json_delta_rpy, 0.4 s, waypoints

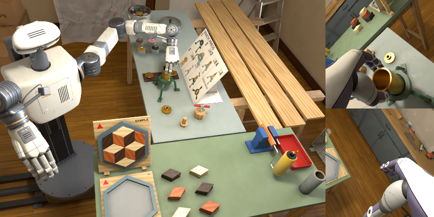R 538 -217 1282, 0 0 -100, 100 0 0, 96, tips 15 -12 123, 21 106 124, 4 106 125, -13 107 122, -28 104 102. L 226 636 985, 0 0 -100, -77 63 0, 46, tips 15 -14 124, 24 -77 125, 6 -75 125, -10 -42 56, -22 -42 51. Base. Camera 1053 -301 2032, -44 50 -75, 68 73 9

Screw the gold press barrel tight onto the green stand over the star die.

{"right": {"position": {"x": 0.1, "y": -1.6, "z": -0.7}, "rotation": {"roll": 0.1, "pitch": 0.0, "yaw": 0.0}}, "left": {"position": {"x": -0.2, "y": -3.3, "z": 1.1}, "rotation": {"roll": -0.1, "pitch": 0.1, "yaw": -49.8}, "grip": 0.34, "thumb": {"thumb_x": 1.0, "thumb_y": -13.0, "thumb_z": -2.0}, "index": {"index_x": -1.0, "index_y": 7.0, "index_z": -1.0}, "middle": {"middle_x": 0.0, "middle_y": 6.0, "middle_z": -2.0}, "ring": {"ring_x": -0.1, "ring_y": -0.2, "ring_z": -0.1}, "little": {"little_x": 0.3, "little_y": 0.0, "little_z": -0.2}}}
